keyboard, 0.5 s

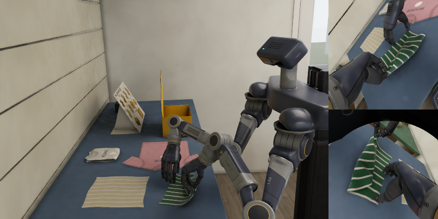R 18 696 1288, 0 100 -1, -27 -1 -96, 77, tips 14 1 124, 21 93 126, 4 93 126, -13 94 121, -28 95 107. L 87 650 1113, 0 100 0, 90 -1 -44, 0, tips 15 -42 123, 21 -57 125, 4 -56 125, -13 -52 121, -27 -54 109. Base. Camera 728, -1 29 96, 100 4 0

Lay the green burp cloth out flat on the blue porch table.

R> f18 x1
